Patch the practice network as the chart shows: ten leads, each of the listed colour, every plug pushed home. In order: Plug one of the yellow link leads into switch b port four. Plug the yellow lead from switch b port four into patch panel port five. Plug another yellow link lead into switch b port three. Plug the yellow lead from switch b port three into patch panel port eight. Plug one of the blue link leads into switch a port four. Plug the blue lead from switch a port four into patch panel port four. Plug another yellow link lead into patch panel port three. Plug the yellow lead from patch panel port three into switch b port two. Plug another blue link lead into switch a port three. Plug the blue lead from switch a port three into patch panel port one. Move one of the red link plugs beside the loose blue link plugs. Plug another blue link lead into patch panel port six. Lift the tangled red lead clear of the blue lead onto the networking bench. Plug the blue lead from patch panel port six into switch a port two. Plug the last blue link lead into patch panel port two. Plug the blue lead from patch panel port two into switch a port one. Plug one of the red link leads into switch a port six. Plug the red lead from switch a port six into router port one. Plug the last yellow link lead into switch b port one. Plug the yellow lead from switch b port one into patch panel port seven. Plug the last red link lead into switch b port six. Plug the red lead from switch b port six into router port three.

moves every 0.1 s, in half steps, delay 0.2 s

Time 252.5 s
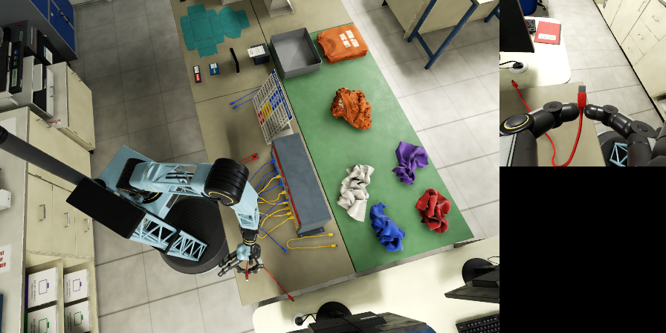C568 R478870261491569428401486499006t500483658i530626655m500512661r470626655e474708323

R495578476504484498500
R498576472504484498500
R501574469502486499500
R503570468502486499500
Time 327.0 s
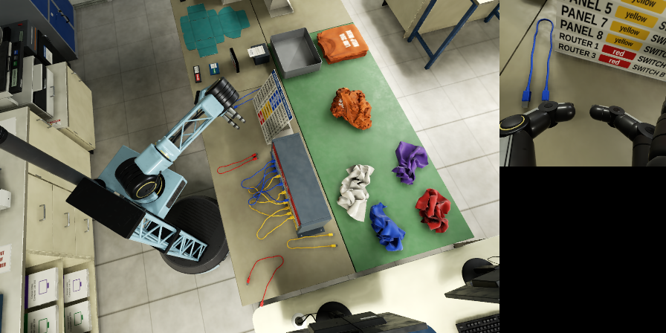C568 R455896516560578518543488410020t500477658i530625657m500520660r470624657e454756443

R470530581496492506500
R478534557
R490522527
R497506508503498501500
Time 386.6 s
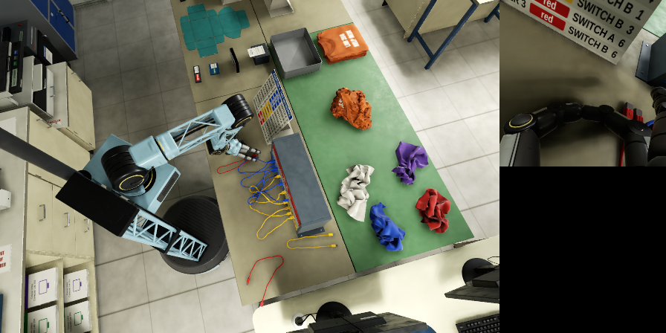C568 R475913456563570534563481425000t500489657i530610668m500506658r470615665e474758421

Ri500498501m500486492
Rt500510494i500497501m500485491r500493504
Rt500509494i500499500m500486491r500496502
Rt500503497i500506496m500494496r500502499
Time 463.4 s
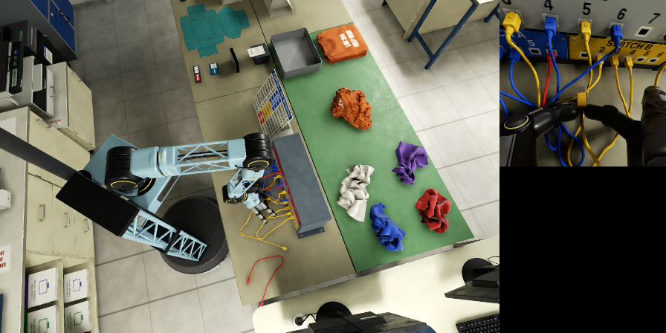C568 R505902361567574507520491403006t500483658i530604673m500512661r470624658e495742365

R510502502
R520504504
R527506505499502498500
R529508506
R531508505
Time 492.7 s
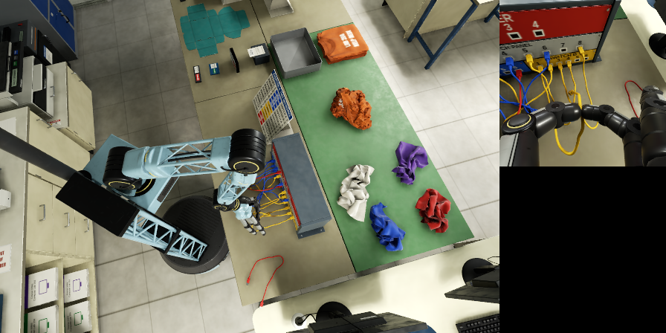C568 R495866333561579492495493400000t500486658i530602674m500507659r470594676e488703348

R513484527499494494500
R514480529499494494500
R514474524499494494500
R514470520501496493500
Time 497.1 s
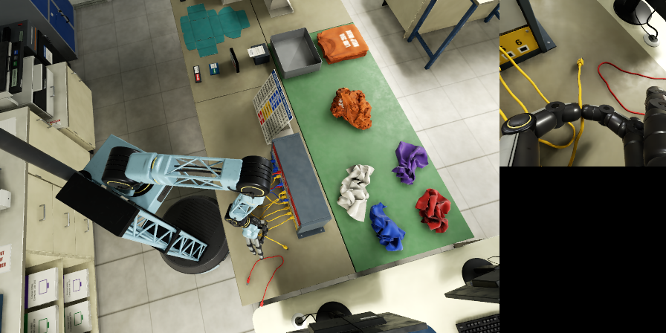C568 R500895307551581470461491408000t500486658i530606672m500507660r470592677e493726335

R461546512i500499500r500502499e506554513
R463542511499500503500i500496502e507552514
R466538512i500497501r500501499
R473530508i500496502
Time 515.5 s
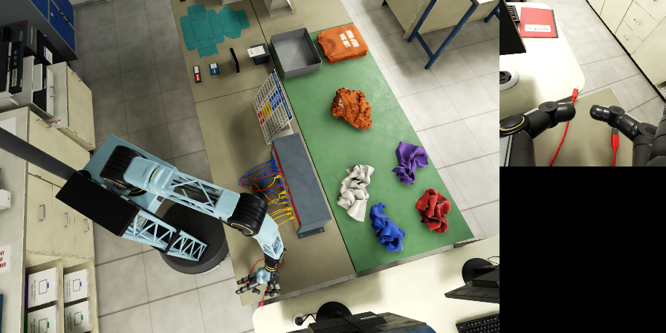C568 R497899233471570434405485526020t500477658i530625657m500521660r470625657e484745300

R501504497
hold
hold
R497516488501500497500
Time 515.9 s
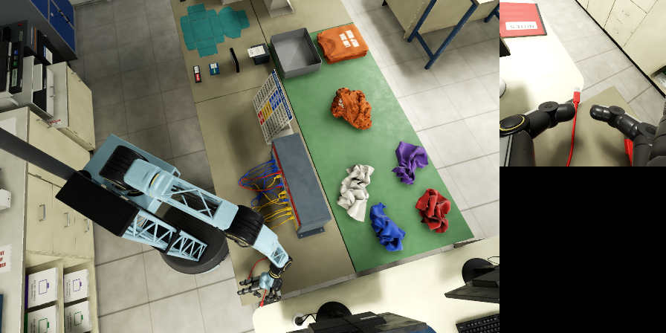C568 R497903231467570436407485532020t500477658i530625657m500521660r470625657e483749298

R493532477500500496500
R491544471
R496540478
R495534489
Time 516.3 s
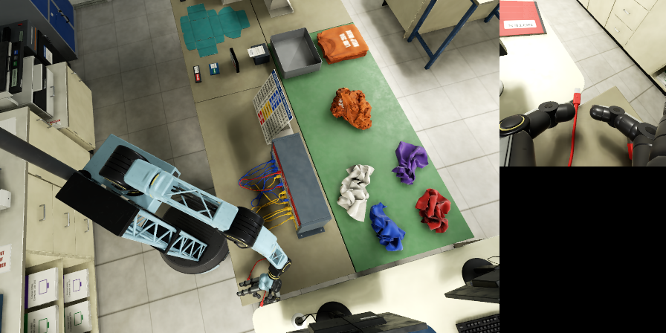C568 R496908227468570436406486532020t500477658i530625657m500521660r470625657e481754296

R497526495
R499514498
hold
R500500500
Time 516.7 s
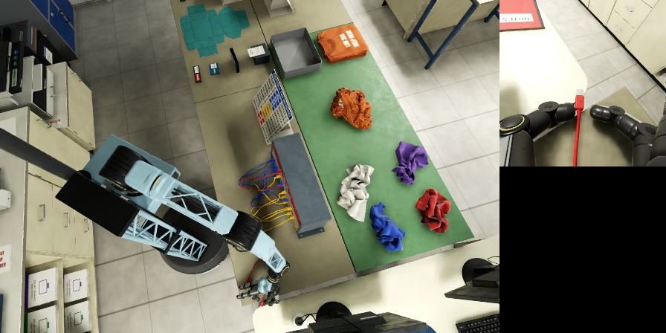C568 R496914225468570436406486532020t500477658i530625657m500521660r470625657e480759295

hold
hold
R500502500
R500504500501500502500
Rr500499501
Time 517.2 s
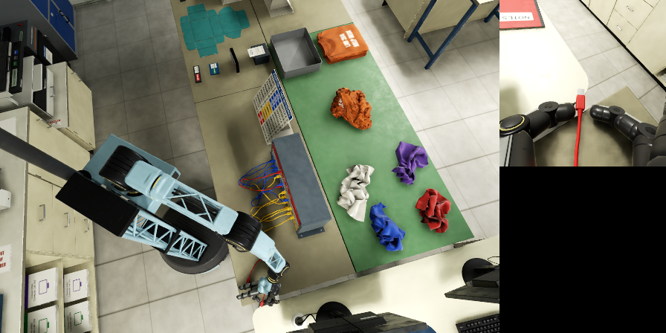C568 R496915225468570436406487532020t500477658i530625657m500521660r470625657e480760295

R500502500
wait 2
Rt500503500m500497500r500500499
Rt500505500m500496500
Rm500496500
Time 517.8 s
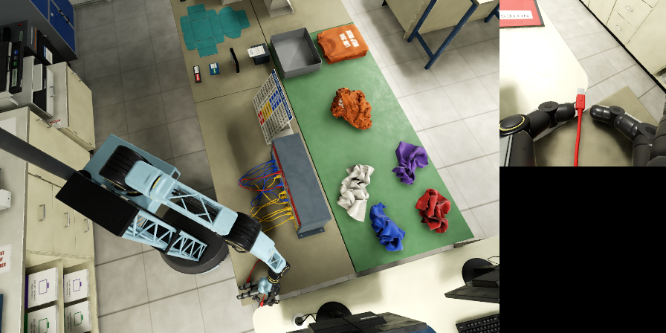C568 R496915225468570437406485532020t500477658i530625657m500521660r470625657e480761295

Rt500504500m500496500r500501499
R500502500t500503500m500496500
Rt500503500m500496500
Rt500504500m500496501
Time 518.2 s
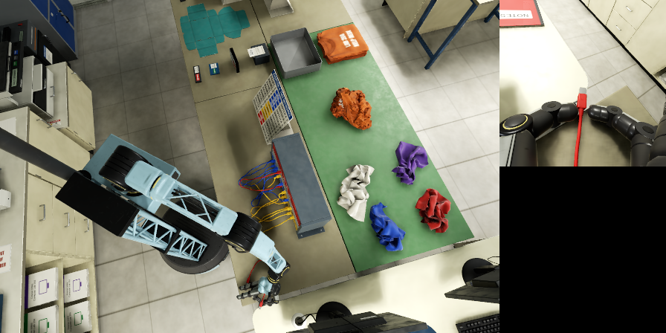C568 R496915225467570437406485532012t500481658i530625657m500517660r470623659e480761294

Rt500504500m500496501
Rt500504500m500495501
Rt500502498i500499501m500495498
Rt500508494i500495504m500486491r500499501
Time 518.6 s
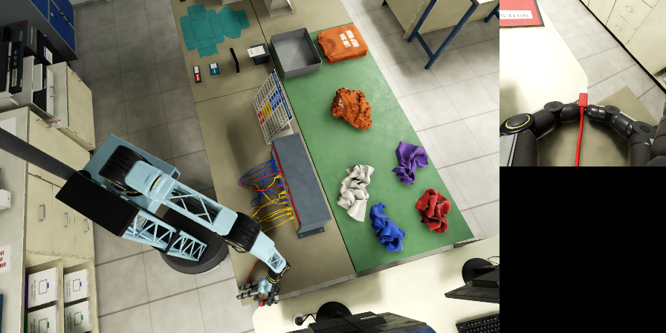C568 R496915225467570437406485532007t500484658i530625657m500514660r470623659e480761295

R499504498498500501500t500514490i500493506m500477484r500495504
R500504500t500516489i500493506m500475483r500491507
Rt500518488i500492506m500474482
Ri500492506m500474483
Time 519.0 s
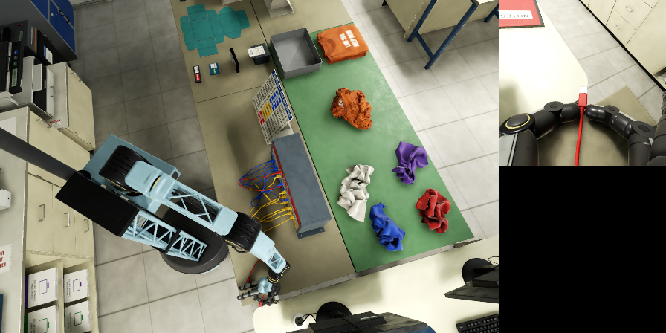C568 R496915225467570437406485532006t500484659i530620661m500513660r470621660e480761295

Ri500492506r500492506
Ri500492505
Ri500492505
R501494502
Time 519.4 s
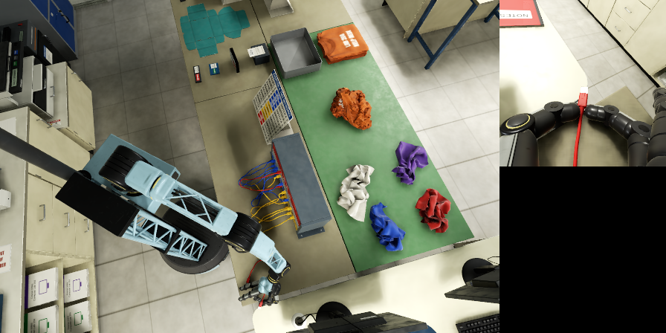C568 R496915225466570437407484532006t500484659i530612667m500513660r470620661e480761295

R503476507i500494503r500492506
R505458515
R509442524t500517488i500495503m500476485r500492505
R509448524t500514491i500493503m500481489r500492505
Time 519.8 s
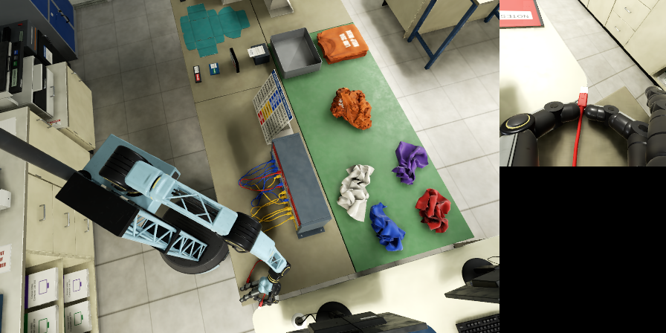C568 R496913226467570437407484532006t500484659i530604672m500513660r470614665e480759295

R504472514t500513491i500495502m500483490r500492505
R500494504t500514490i500497501m500480488r500492505
Rt500511492i500496501m500485491r500492505
Rt500509494i500497501m500488494r500494503
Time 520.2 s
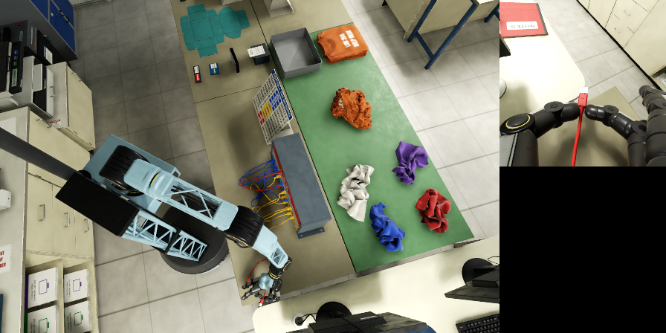C568 R497904230468570436406485532006t500484659i530595676m500513660r470604672e483749298

Ri500515492r500512492
Ri500516492r500515490
Ri500516491r500515490
Ri500515490r500515489
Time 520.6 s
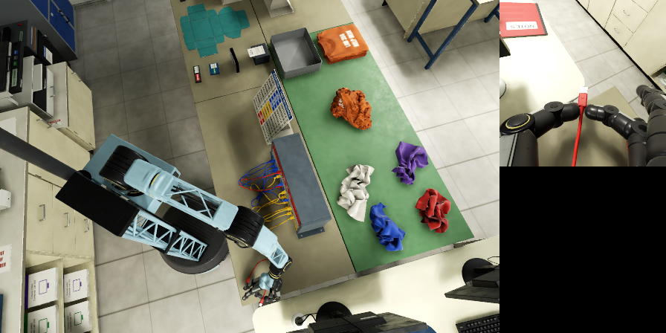C568 R497904230467570436406485532006t500484659i530601673m500513660r470604672e483749298

Ri500515489r500513490
Ri500513490r500510492
Ri500509493r500505495
Rm500487493
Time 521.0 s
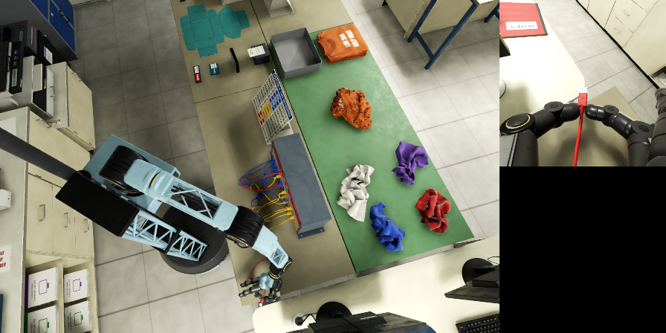C568 R497904230467570436406485532006t500484659i530617663m500513661r470621660e483749298

hold
hold
R512498506499490498500
R524498513498482496500
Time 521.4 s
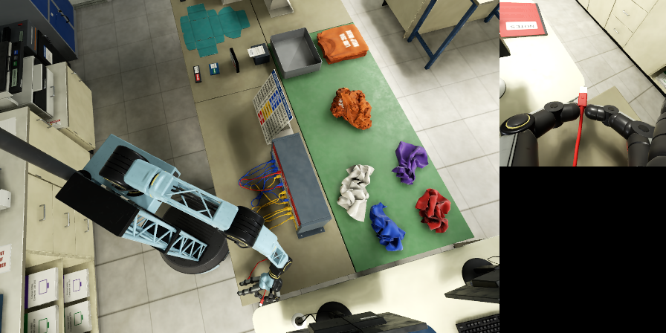C568 R497904230467570436406485532006t500484659i530625657m500513661r470625656e483749298

R534496520496476497500
R535496517496474497500
R535498519496472497500
R535496519496472497500
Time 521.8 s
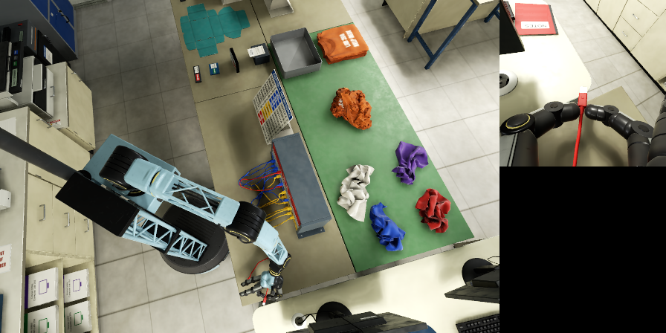C568 R503903232477569432403487520006t500484659i530624657m500513661r470626655e486748305

R536496521496474497500
R536496521496474497500
R535498523498474496500
R535496523498472496500
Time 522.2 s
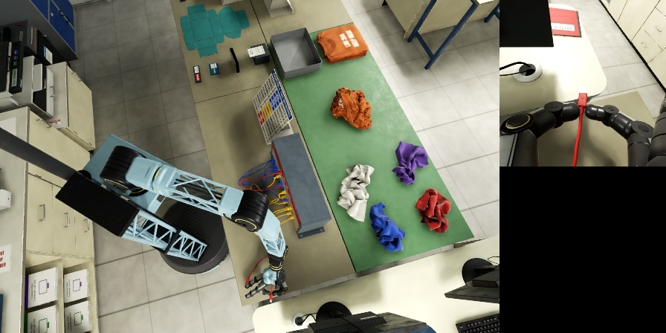C568 R511903236492568427401489501006t500484659i530624657m500513661r470626655e490747315

R536496525498472496500
R535498528498472496500
R534496530498474496500
R533496533501474497500
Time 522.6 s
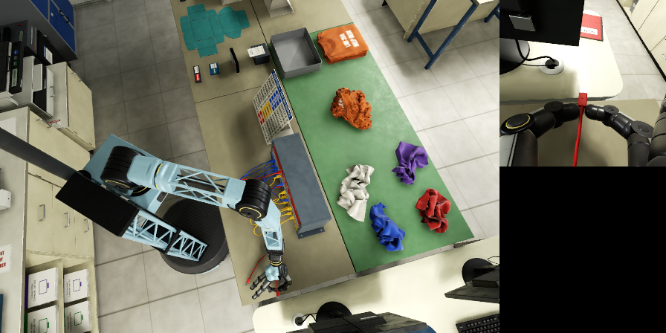C568 R518902241507567426402491482006t500484659i530624657m500513661r470626655e492747324

R537496536501472497500
R534498535501472497500
R535498537501472497500
R535498537501472497500
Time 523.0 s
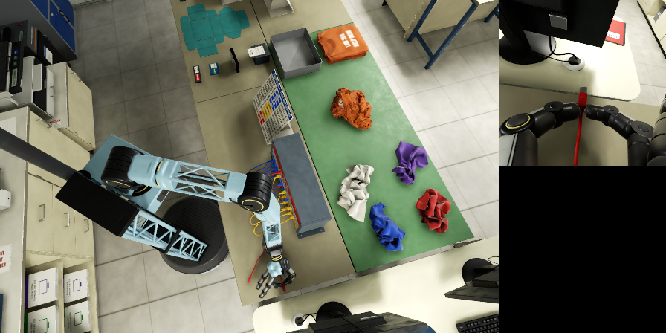C568 R526902248522567429407492464006t500484659i530624657m500513661r470626655e493746329

R533496537501472497500
R532496536501474497500
R533496533501474497500
R528500531502476499500
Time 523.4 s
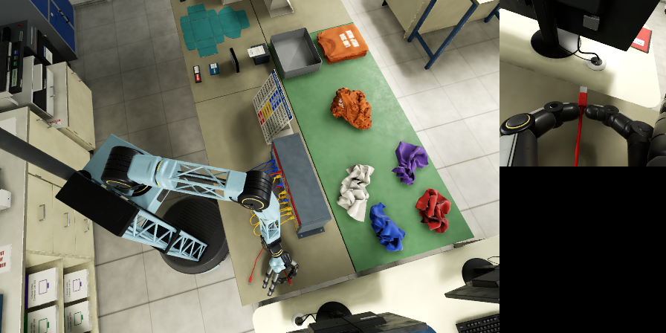C568 R533901256536567435416494447006t500484659i530624657m500513661r470626655e493744328

R517500518502486499500
hold
hold
hold
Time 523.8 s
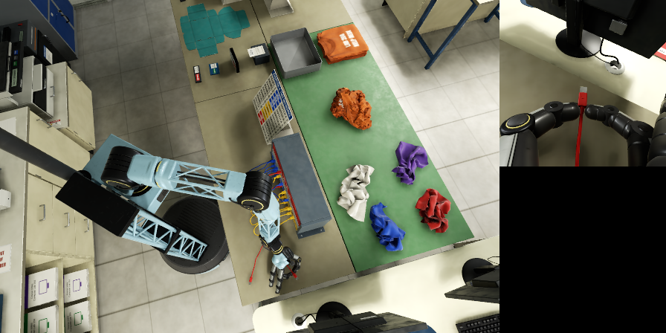C568 R538901261545567440423494436006t500484659i530624657m500513661r470626655e493743327

R496498511502492499500
R493496523502482499500
R490494531501476497500
R490494536501474497500e498492490
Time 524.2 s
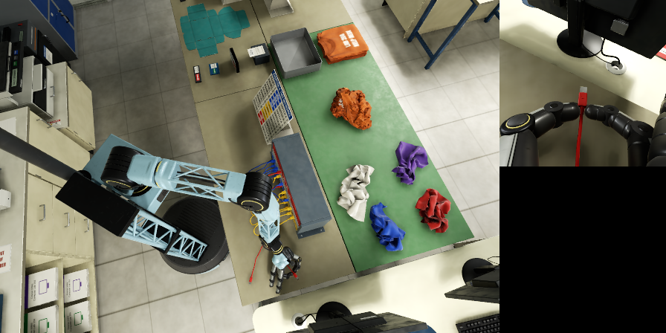C568 R538901262547567442425495434006t500484659i530624657m500513661r470626655e492742325

R490496536501474497500e497490488
R490496536502472499500
R489496534502472499500
R489496534502472499500
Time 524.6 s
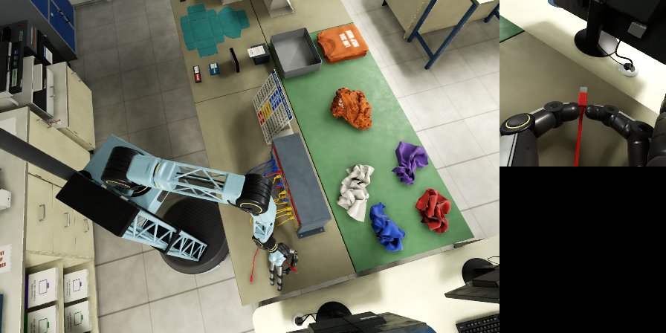C568 R537900269556567451437496423006t500484659i530624657m500513661r470626655e492741324

R491496537501472497500
R490494536501472497500
R488496535504472498500
R488496535504472498500
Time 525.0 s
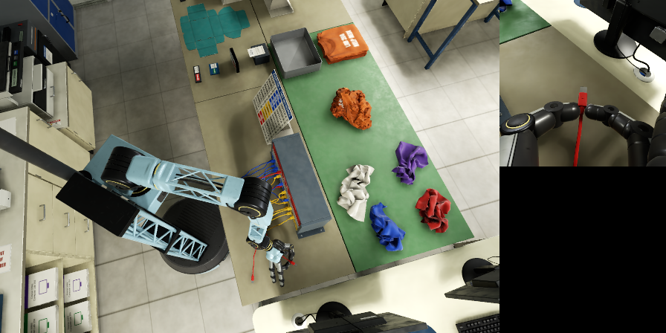C568 R535899277566566464455497411006t500484659i530624657m500513661r470626655e491739320

R487498539504472498500
R488498541502472499500
R486498540502474499500
R482502542504474498500
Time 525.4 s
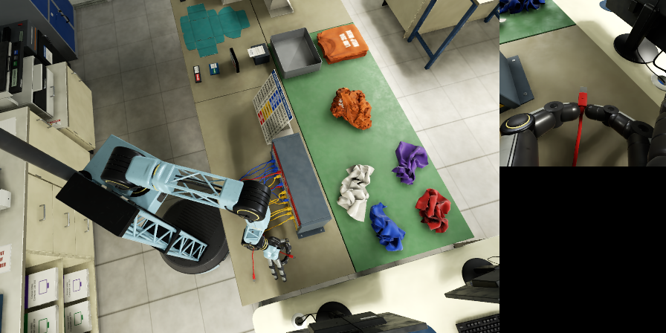C568 R532899284571566477471498404006t500484659i530624657m500513661r470626655e490739318

R481504544505472497500e503510496
R482506546504472498500e501514502
R481506549504472498500
R477508550504472498500
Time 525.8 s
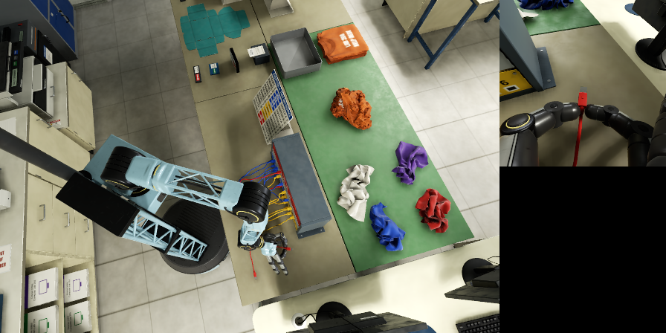C568 R529899293575566492489500401006t500484659i530624657m500513661r470626655e490740317

R479504550506472499500
R481510553506474499500
R484514560504476500500
R490518567504478498500
